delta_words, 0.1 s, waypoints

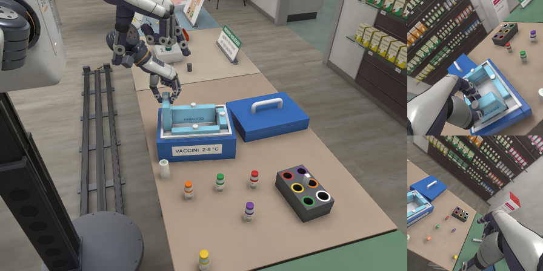R -89 230 497, 0 100 0, 96 0 27, 72, tips 15 -12 123, 15 105 124, 6 44 74, -10 40 67, -21 39 60. L -124 540 840, 0 100 -3, -100 0 -9, 19, tips 15 -29 124, 24 -63 126, 6 -63 125, -10 -42 56, -22 -42 51. Base. Camera 728, -1 64 77, 100 1 0

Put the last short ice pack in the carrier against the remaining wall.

R up 1 near 1 open 1t500500500i500500501m500500500r500500500l499500501 L down 55 tipaway 1 cw 1 close 15t503478493i498512496m499510496r500501501l500500501 B500500500
